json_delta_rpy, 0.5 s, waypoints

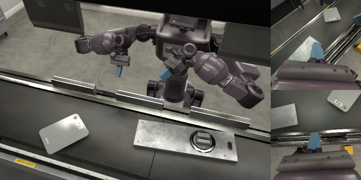R 507 -273 222, 62 3 -78, 9 -100 4, 0. L 520 -36 281, 70 -53 -48, -70 -63 -33, 0. Camera 1320 69 1006, -67 -20 -72, -29 96 0

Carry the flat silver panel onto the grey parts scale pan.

{"right": {"position": {"x": 0.2, "y": 0.0, "z": 0.3}}, "left": {"position": {"x": 73.2, "y": 119.2, "z": -113.2}, "rotation": {"roll": 10.7, "pitch": 18.1, "yaw": 6.0}, "grip": 0.01}}
